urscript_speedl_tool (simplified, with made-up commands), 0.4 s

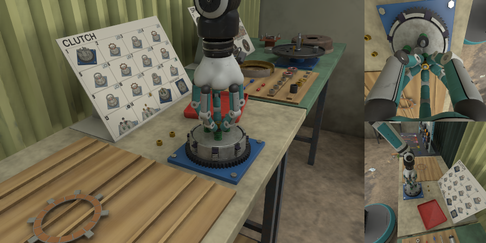R 62 296 571, 0 100 0, -3 0 -100, 20, tips 0 -18 146, 16 -5 145, 11 15 146, -11 15 147, -17 -5 146. Camera 398, -3 45 89, 100 6 0

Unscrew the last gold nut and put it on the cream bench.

speedl(in_tool([-0.001, 0.000, -0.001, -0.01, 0.00, 1.94]), a=5)
rq_move(221)
set_thumb([0.000, -0.001, 0.002])
set_index([0.001, 0.000, 0.003])
set_middle([0.000, 0.000, 0.000])
set_ring([0.000, 0.000, 0.000])
set_little([0.000, 0.000, 0.000])
